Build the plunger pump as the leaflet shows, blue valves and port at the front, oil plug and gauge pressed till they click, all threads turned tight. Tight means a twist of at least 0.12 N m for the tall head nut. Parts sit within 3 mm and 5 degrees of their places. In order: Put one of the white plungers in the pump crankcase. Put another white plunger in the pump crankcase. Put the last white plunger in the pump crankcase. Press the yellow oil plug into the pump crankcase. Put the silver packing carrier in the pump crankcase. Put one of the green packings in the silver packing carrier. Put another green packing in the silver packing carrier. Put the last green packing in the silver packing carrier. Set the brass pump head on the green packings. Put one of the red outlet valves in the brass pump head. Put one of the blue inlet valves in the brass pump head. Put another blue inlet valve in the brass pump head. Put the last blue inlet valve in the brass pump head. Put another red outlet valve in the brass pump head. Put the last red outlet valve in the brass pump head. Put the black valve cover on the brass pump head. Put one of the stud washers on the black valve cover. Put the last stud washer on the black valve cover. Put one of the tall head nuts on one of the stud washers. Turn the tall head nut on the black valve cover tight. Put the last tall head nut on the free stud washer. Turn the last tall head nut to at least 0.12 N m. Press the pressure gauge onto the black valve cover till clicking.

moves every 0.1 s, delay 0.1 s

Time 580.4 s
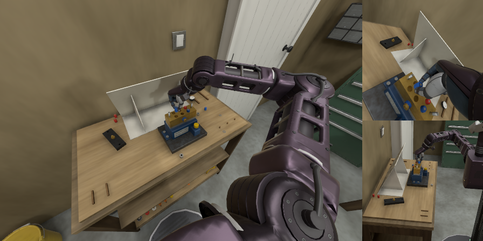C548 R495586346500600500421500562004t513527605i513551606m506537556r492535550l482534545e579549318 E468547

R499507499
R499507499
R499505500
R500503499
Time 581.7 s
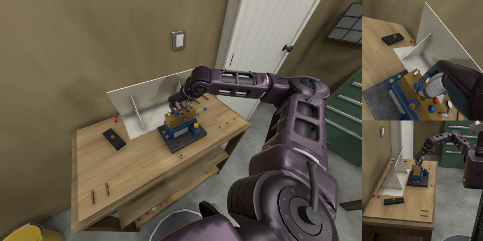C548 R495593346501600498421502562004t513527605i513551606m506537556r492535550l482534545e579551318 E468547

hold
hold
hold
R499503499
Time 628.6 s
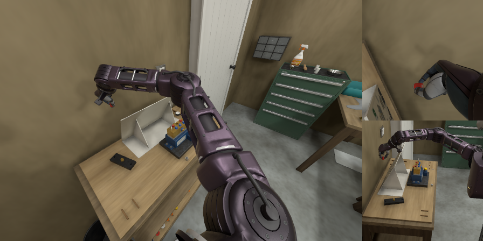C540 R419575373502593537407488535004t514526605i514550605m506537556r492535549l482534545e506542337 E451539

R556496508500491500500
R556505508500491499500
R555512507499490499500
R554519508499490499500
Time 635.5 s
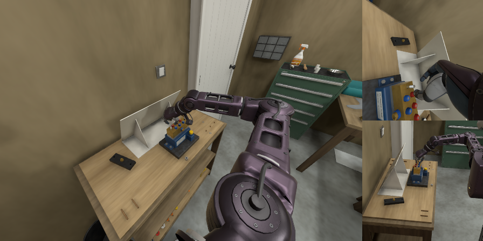C540 R486604365503594533401498514013t513521604i513558605m506536562r492534555l482533549e569558325 E451539

R485513461497516501500
R488512471498512501500
R493508482498507501500
R497504491
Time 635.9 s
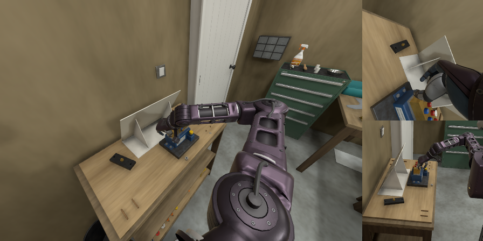C540 R481609350508596528406498534013t513521604i513558605m506536562r492534555l482533550e566559328 E451539

R499501497499501500500
hold
hold
hold
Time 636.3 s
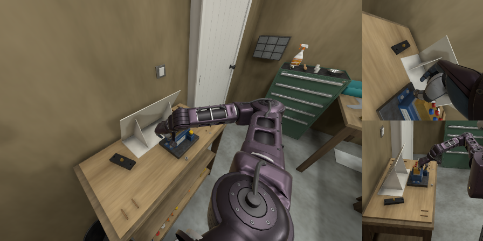C540 R480609349508596527406498535013t513521604i513558605m506536562r492534555l482533550e566559328 E451539

hold
Rt500499500i500501500m500500501
Rt499492502i500509502m499501510
Rt499481502i501519502m498510528
Rt500474500i504525499m497531539
Rt501477497i507521497m500546530
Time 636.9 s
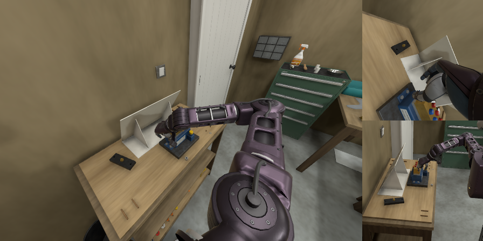C540 R480609349508596527406498535028t512512606i513568608m505537575r492534555l482533550e565559328 E451539

Rm502536514
Rm502523501
Rm501512499
hold
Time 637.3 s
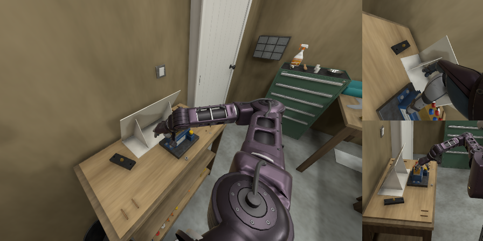C540 R480609349508596527406498535081t513490603i519588605m505583606r492534555l482533550e565559328 E451539

Rm500503500
R499503499e500504500
R499511499e500511500
R499519499e500518500
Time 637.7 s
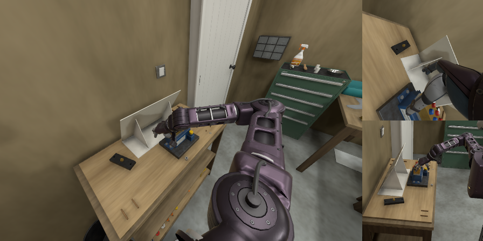C540 R480609349508596527406498535081t513490603i520588605m505590605r492534555l482533550e565559328 E451539

R500525499e500522500
R500527499e500523500
R499524499e500523500
R499522499e500523500
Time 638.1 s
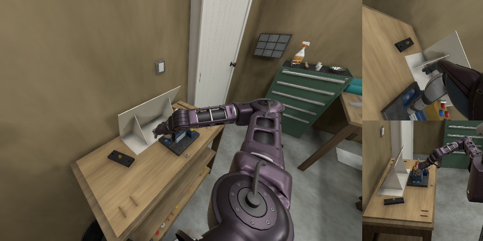C540 R481611349508596527406498535081t513490603i520588605m505590605r492534555l482533550e565559328 E451539

R499519499e501522499
R500514499e501520499
hold
hold
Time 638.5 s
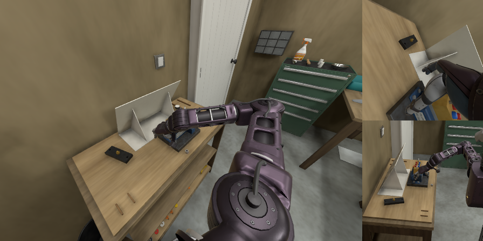C540 R481609349508596527406498535081t513490603i520588605m505590605r492534555l482533550e566559328 E451539

hold
hold
hold
hold
hold
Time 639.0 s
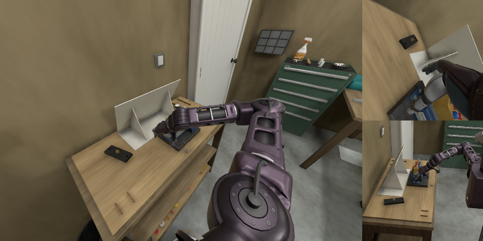C540 R481609349508596527406498535081t513490603i520588605m505590605r492534555l482533550e566559328 E451539

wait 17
R493492499502500504500t500509501i500492500m500491500
R485483498503500509500i500489500m500487500
R477473497505501514500t500508501i500495500m500494500
R472468496506501517500t499505500i500497500m500495500
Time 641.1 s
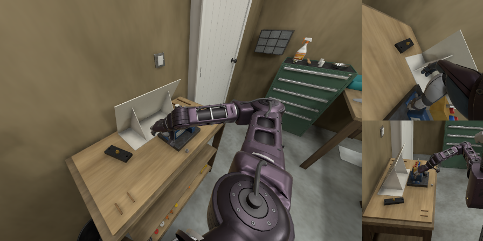C540 R476605349500596530407489535069t513498604i520578605m505580605r492534555l482533550e565559328 E451539

R470465496506501519500t500506500i500497500
R469464497506501519500t500502500i500497500
R469464497507501520500
R469466497507501520500
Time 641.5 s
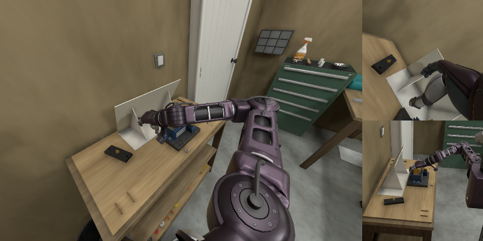C540 R463590348476590538414463535062t513502604i520576605m505577605r492534555l482533550e562558330 E451539

R470469496507501520500
R470475496506501518500
R466480497504506513500
R461486497501511507500
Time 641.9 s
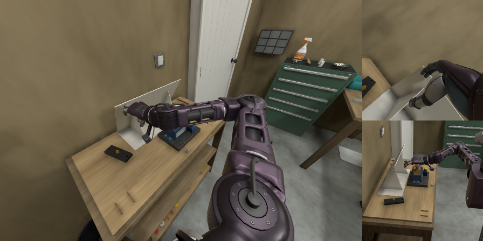C540 R448577347455576547430438534062t513502605i520576605m505577605r492534555l482533550e550559336 E451539

R454493497499515504500e433501518
R451501494498517503500e424496513
R460508490497513501500
R479508494497509500500
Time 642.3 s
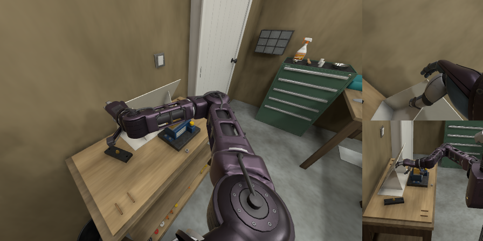C540 R431577345462576553441436549062t513502605i520576605m505577605r492534555l482533550e524559341 E451539

R492508499497507500500e471424490
R496505501498507500500e470413483
R496506504497511499500e464425477
R494509504493516499500e462451476
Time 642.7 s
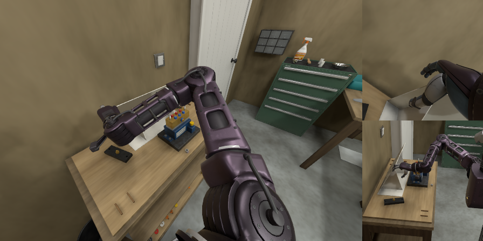C540 R428580345467578554447438557062t513502605i520576605m505577605r492534555l482533550e511533336 E451539

R493515501489517500500e461470478
R493519500488518500500e464483481
R494522499488518499500e466494485
R494524499488517499500e469498486
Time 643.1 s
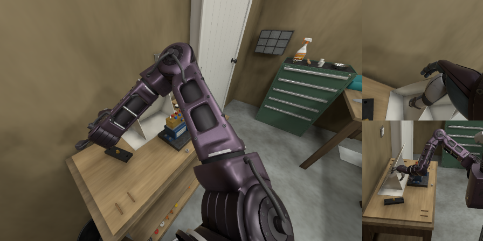C540 R425587346479586547463448577062t513502605i520576605m505577605r492534555l482533550e496524327 E451539

R494525499488517499500e470499485
R494524499489517500500e474505488
R494523499489517500500e477509491
R495524500488517500500e477511491
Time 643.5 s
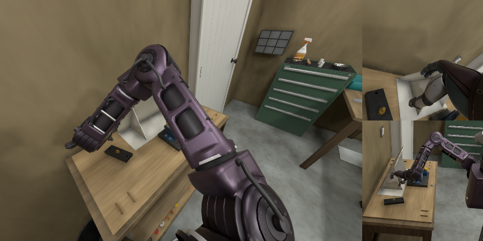C540 R424596346488592538481461590062t513502605i520576605m505577605r492534555l482533550e487525323 E451539

R495524500488517500500e479514493
R494524500488517500500
R494524500489517500500
R495524500489517500500
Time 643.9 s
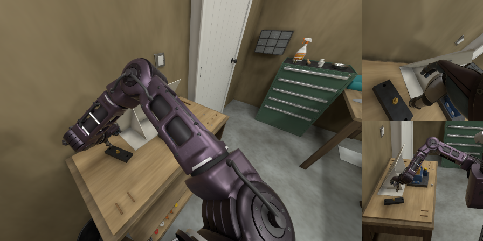C540 R421607346496597523505477597062t513502605i520576605m505577605r492534555l482533550e479531321 E451539

R495524499489517500500
R495523500489517500500
R496522500490515500500
R497520500492512501500
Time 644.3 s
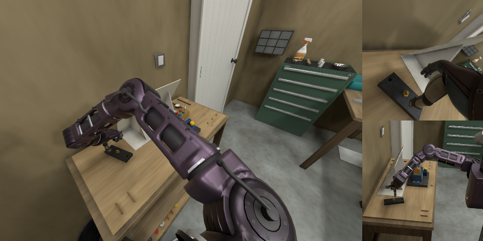C540 R419618345501600506531494595062t513502605i520576605m505577605r492534555l482533550e472544320 E451539

R498519499494508501500
R499517499497504500500
R500514499
R500508499
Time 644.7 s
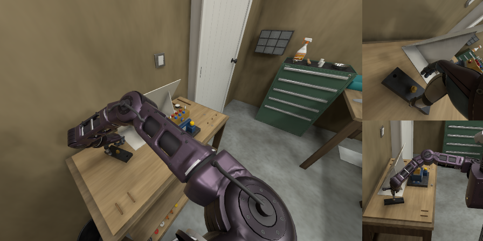C540 R419625345501600500538500592062t513502605i520576605m505577605r492534555l482533550e471550319 E451539

hold
R500500499
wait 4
R501499498
hold
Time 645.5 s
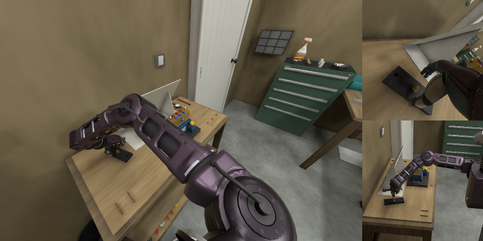C540 R419627345501600500538500592062t513502605i520576605m505577605r492534555l482533550e470552319 E451539

hold
hold
R499506497t500504500i500498500m500498500e496501496
R498514496t500511500i500494500m500495500r500500499l500500499e495507495
R499517496501500501500t500505500i500497500m500497500r499500500l500501500
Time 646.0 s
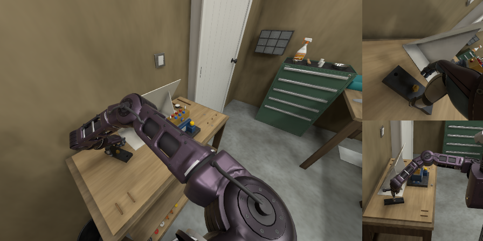C540 R419627345500600500538500593061t513502605i520576605m505576605r492534555l482533550e470552319 E451539

R499516498t500511500i500493500m500493500r500500498l500500499
R500510499t500504500m500495500r500500501l500500501
R500504499t500499500i500495500m500495500
R501501499t500505500i500497500m500498500r500500501
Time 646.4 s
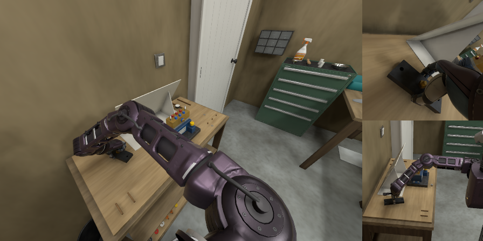C540 R418634345500600501538500593047t513510605i520570605m505570605r492534554l482533549e468556318 E451539

Rt501519497i500492499m500493499r500500498l500500498
Rt502530493i499487498m500488497
Rt502531492i499486498m500487497r500500497l501500498
Rt502531491i499483497m500485496l501501498
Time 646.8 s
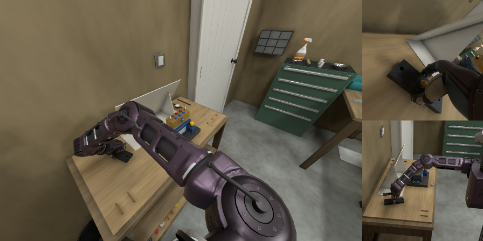C540 R418634345500600501538500593044t513512604i520568605m505569605r492534553l482533548e469557318 E451539

Rr500500498
Rr500500498l500500498
Rt502531492r500500498l500500498
hold
Rr500500498l500500498
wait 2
Ri498484498r500501499l500501499
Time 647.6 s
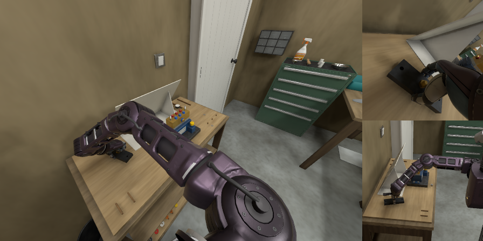C540 R418634345500600501538500592044t513511604i520568605m506568605r492534548l482534543e469557318 E451539

hold
hold
Rr499501499
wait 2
R500490498
R500481496500499500500
R501476491500494500500
R503478485500488500500
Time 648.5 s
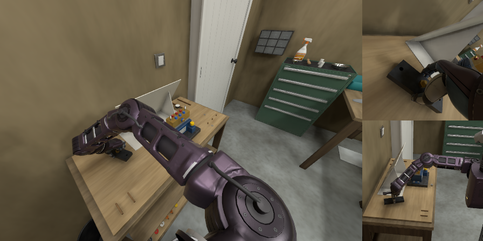C540 R419630344500600501537500593044t513512604i520568605m506568605r491535548l482535543e470552319 E451539

R504480479500484500500
R504481475500482500500e510474503
R505482474500481499500e510475502
R505482473499481499500t504531491r500501499e510478502
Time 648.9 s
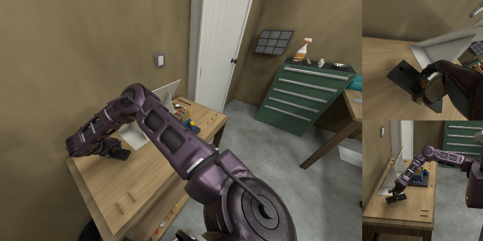C540 R420623337499600501518499598044t513512604i520568605m506568605r491535548l482535543e474544321 E451539

R505481472499481500500e510478501
R506480471500481500500
R506478469500481500500
R506479469500481500500
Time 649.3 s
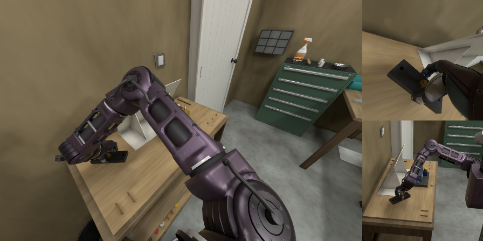C540 R422616326500600501490499600044t514512604i520568605m506568605r491536547l482535543e478534321 E451539

R505482474500483500500
R504485479500487499500
R502491488500493499500
R500496494t501531492
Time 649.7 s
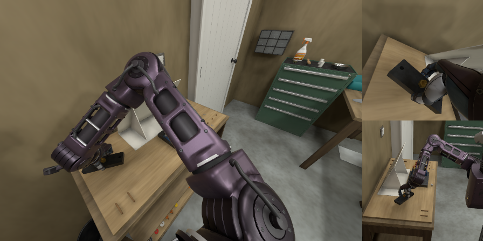C540 R424608315500600501466499594044t514512604i520568605m506568605r491536547l482535543e482527321 E451539

hold
hold
hold
R501497499
